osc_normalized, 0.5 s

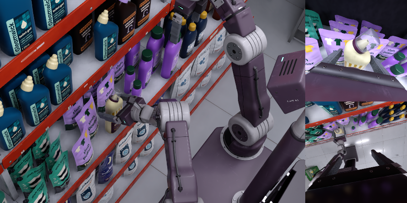R 387 -268 1331, 0 0 -100, 0 -100 0, 110. L 557 -119 892, 84 0 -54, 0 -100 0, 100. Camera -13 610 2334, 26 -49 -83, -81 -59 9

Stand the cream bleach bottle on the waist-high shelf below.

[-0.004, 0.003, 0.002, 0.000, 0.000, 0.000, -1.00, -0.399, 0.000, 0.223, 0.004, 0.195, 0.010, -0.82]
